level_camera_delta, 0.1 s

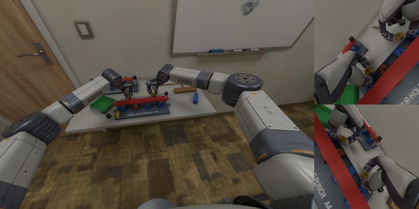R -29 459 586, 0 100 0, -62 0 79, 34, tips 15 22 124, 24 72 125, 7 71 125, -10 40 66, -22 40 58. L -187 459 562, -1 100 0, -14 0 -99, 34, tips 15 -22 124, 24 -71 125, 6 -71 125, -10 -40 65, -21 -38 58. Base. Head -9 44. Camera 517, 0 69 72, 100 0 0

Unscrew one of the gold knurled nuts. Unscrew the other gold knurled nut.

R499500501500542500499t500500500i500500500m500500500r500500500l500500500 L500501500500541499501t500500500i500500500m500500500r500500500l500499501 B500500500
